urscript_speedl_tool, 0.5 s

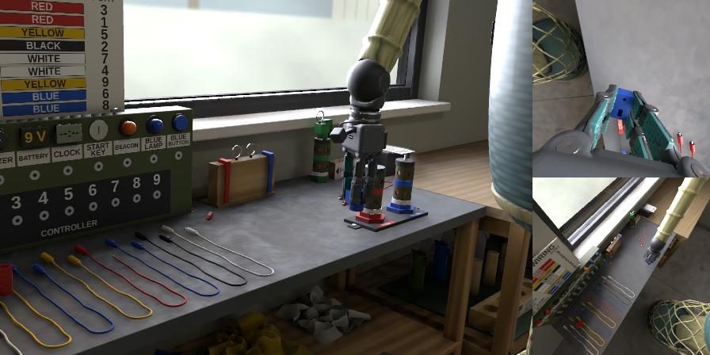R 206 327 1207, -1 100 0, -36 0 93, 23. Base. Camera 423, 1 24 97, 100 -5 0

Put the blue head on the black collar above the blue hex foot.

speedl(in_tool([-0.103, 0.058, -0.174, 0.00, 0.00, -0.75]), a=5)
rq_move(255)
set_base([0.000, 0.000, 0.000])
